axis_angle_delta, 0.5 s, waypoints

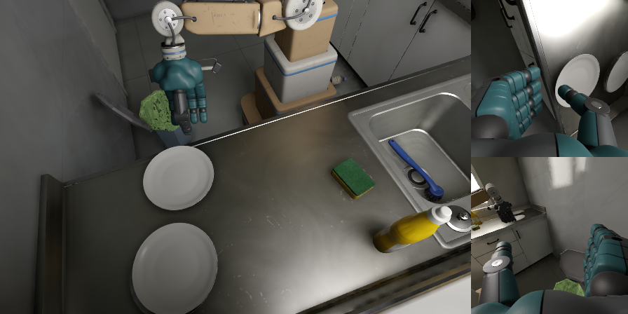R 598 -355 172, 50 85 -16, 83 -52 -18, 156, tips 0 -96 181, 43 93 184, 14 93 184, -14 93 184, -43 93 184. L 579 398 76, 12 42 -90, 22 87 43, 34, tips 0 32 180, 43 -29 183, 14 -29 183, -14 -29 183, -43 -29 183. Camera 563 903 673, -11 -49 -86, -95 32 -7

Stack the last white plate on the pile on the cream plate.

right position: 0.0 0.0 0.0; rotation: -0.77 -0.58 -0.28 0.1
left position: 3.0 2.1 -0.5; rotation: -0.81 0.59 -0.03 0.7; gripper: 2.5; thumb: 0.0 -0.5 0.0; index: 0.0 0.6 0.0; middle: 0.0 0.6 0.0; ring: 0.0 0.6 0.0; little: 0.0 0.6 0.0
